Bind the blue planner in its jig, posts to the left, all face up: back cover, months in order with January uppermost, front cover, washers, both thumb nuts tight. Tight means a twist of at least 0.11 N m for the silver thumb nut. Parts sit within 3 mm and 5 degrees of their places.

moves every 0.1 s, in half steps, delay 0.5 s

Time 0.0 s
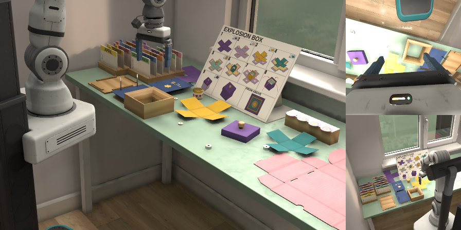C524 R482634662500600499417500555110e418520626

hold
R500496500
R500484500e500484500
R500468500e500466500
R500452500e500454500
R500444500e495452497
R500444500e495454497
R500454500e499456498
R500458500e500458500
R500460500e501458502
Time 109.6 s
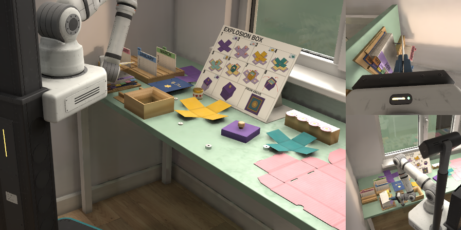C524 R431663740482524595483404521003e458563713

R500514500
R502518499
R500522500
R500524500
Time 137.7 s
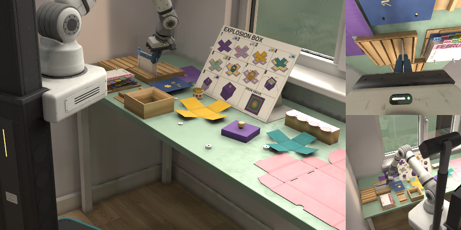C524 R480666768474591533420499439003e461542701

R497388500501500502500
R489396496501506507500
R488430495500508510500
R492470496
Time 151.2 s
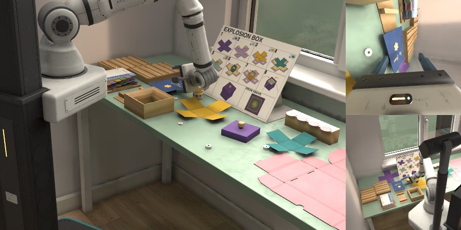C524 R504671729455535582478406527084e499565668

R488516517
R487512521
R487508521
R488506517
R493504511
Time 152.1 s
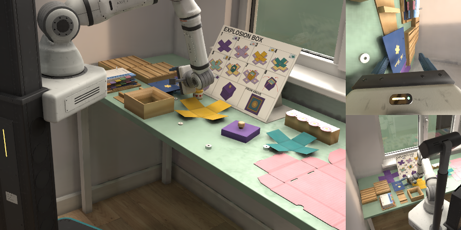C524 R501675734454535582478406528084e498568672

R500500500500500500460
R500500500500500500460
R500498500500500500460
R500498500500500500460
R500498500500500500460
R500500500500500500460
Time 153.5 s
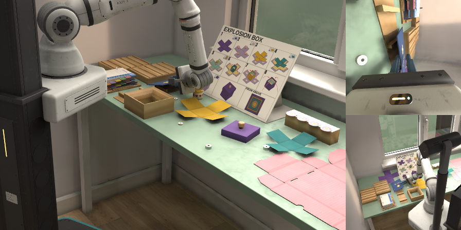C524 R501675735454535582478407528007e498568673

R497466500
R491436502
R477420504501500502500
R444432508504500502500
R407460510505500503500
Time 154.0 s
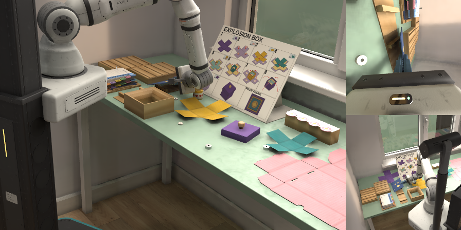C524 R501675735454535582478406528001e498568673

R387480514505500503500
R385486515505500503500
R384488513505500503500
R384490513505500503500
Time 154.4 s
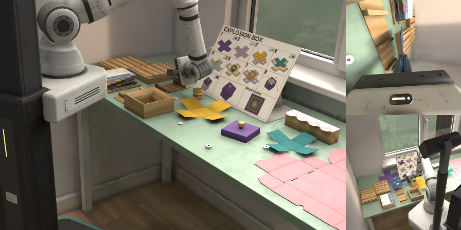C524 R497662736454535582479406528001e493554673

R384490513505500503500
R387492514505500503500
R398502512
R414518509503500503500
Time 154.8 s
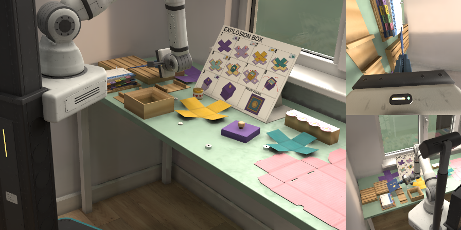C524 R475657738454531583481405524001e485549681

R447530505
R478534502
R497522500
hold
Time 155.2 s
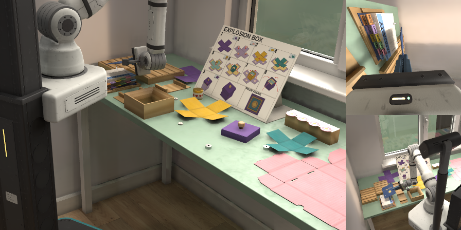C524 R451656741454527585483404521001e476548692

hold
hold
R500506500503498500500
R499512498
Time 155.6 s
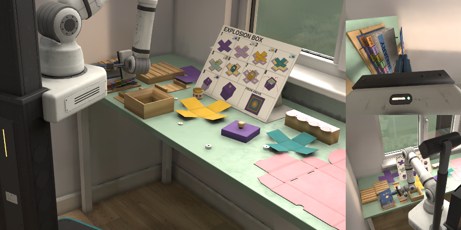C524 R442661742454526585484403520001e474555698

R499516498
R500516500
R500516500
R500516500
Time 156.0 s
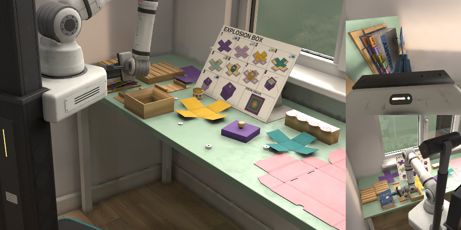C524 R442662742454526585484403520001e474556698

hold
hold
hold
hold
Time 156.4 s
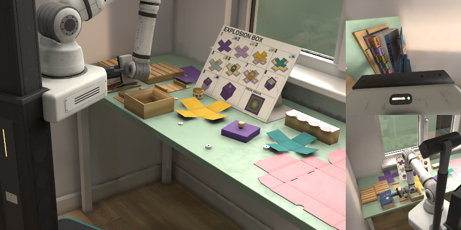C524 R442665742453525585484403519001e475559699

R500500500500498500514
hold
R502500499500500500500
hold
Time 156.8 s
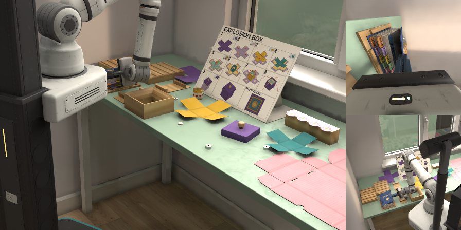C524 R441667742453525585484403519001e476561699

hold
hold
hold
hold
R507496486500500500514
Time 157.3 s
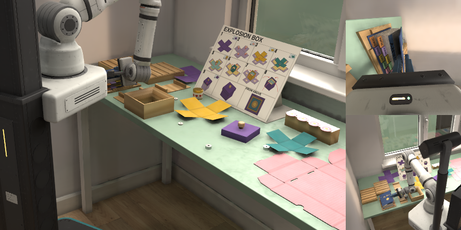C524 R442667742453525584484403519015e476561699

R515490472
R524484457
R526478453
R525462464498494494500
R523450481497486487500
R525464490495478478500
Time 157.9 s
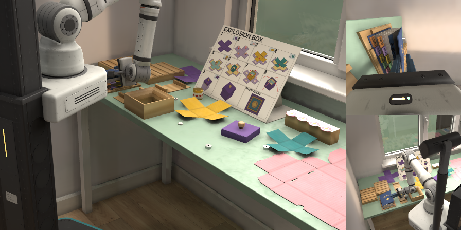C524 R443667740453525585484403519016e478560697

R531488490494474474500
R537502488493472472500
R537504488493472472500
R537504488493472472500
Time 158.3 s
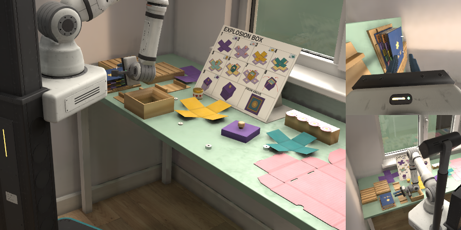C524 R448660732451527583481404519029e482551687

R537506488493472472500
R537506488494472471500
R537504488494472471500
R538504486493472472500
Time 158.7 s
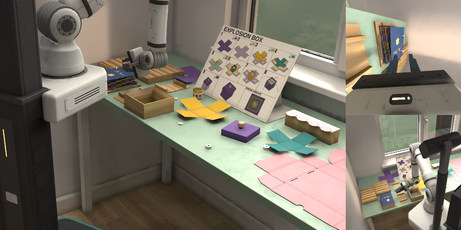C524 R454658730443540572460410518029e480542682

R538504486491472471500
R538506486491472471500
R539504488494472471500
R539504488494472471500
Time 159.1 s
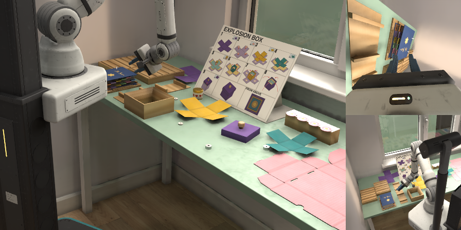C524 R462659727440555558440421511029e478537680

R541504487493474472500
R541504487493474472500
R541504487493472472500
R541504487493472470500
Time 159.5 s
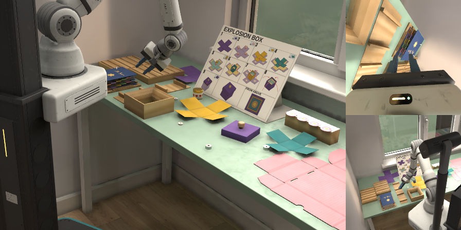C524 R470660724442570543423436501029e476534679

R541504487493472470500
R541502487493472472500
R542502488493472472500
R544504490493472470500
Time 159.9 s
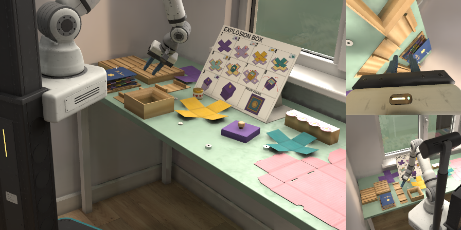C524 R478661722450582529413452488029e473531679

R542506488493472470500
R544508487493472472500
R544512487493472472500
R544524490494474471500
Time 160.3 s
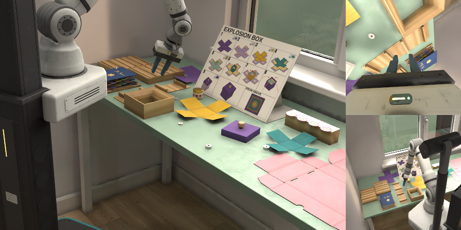C524 R487662719464592516409469471029e471529680

R541538490494474471500
R532558492495480478500
R519570495496488485500
R509564498
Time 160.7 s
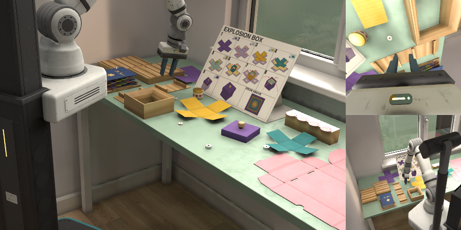C524 R496664717481598506412486454029e469529681

R502546499
R500524497
hold
R500500500
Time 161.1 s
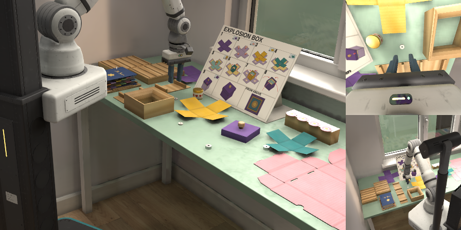C524 R504673715498600501419499441029e472535685

hold
R500502500
R499512498500498500500
R497522497
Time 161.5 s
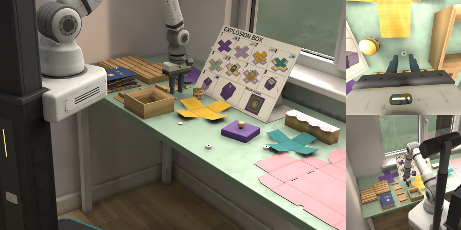C524 R505681715500600500420500440029e474540687

R497528497
R499528498
R499518498
R500506500
hold
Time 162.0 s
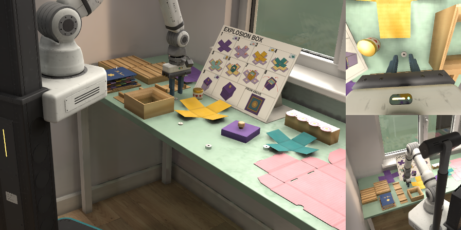C524 R504684714500600500420500439029e475542688

hold
R500500500500500500470
hold
hold
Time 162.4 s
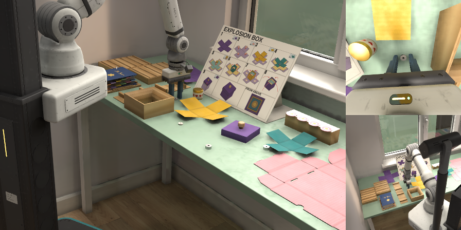C524 R504687714500600500420500439029e476545689

hold
hold
hold
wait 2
R500484500
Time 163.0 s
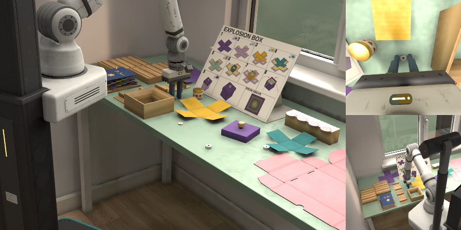C524 R504687714500600500420500439017e476545689

R500466500
R500438500
R494418502
R475410513
R451418525
R425446539
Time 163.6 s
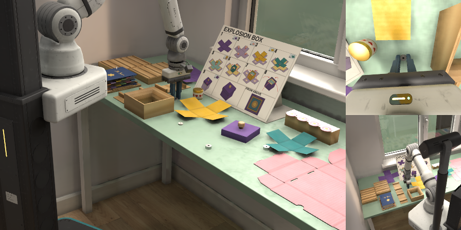C524 R504686714500600500420500439016e475542688

R409474547
R400492552
R397496552
R397498549
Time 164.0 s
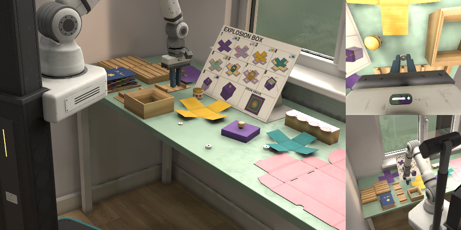C524 R501669716500600500420500439016e466529685

R399498550
R400498552
R400498552
R399498550
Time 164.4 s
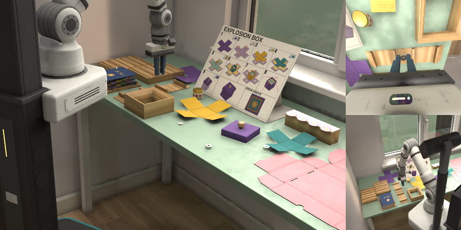C524 R482664725500600500420500439016e453524691

R397498552
R397498552
R399498550
R406498547
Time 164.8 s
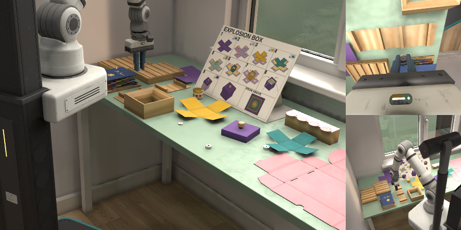C524 R461664736500600500420500439016e440524697

R415500542
R436500532
R458498522
R481498511
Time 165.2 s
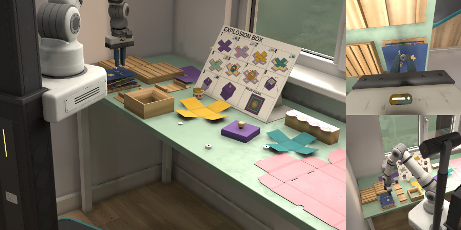C524 R440663746501600500420500439016e427525703

hold
hold
hold
hold
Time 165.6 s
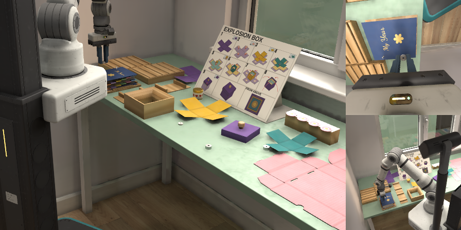C524 R425663754501600500420500439016e418526706

R500510500
R502520499
R503528500
R503528500
R500524500
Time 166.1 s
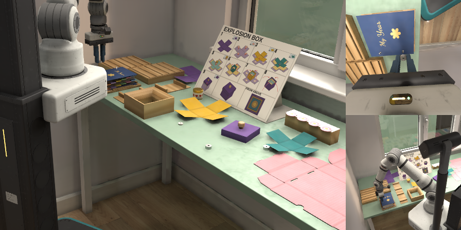C524 R423663755500600500420500439016e418526706

R500518500
R500514500
R502512499
hold
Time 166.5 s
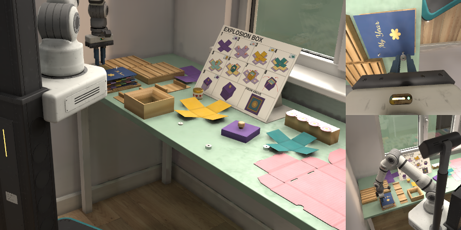C524 R423667755500600500420500439016e418530709

hold
hold
R500504500
R500508500
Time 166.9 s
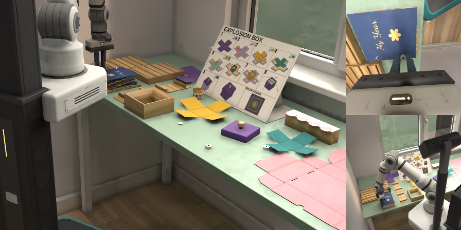C524 R423671755500600500420500439016e418532711

R500510500
R500508500
R499506498
hold
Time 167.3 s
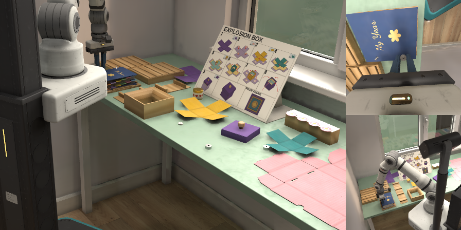C524 R424672755500600500420500439016e419533711

hold
hold
R500500500500500500514
hold
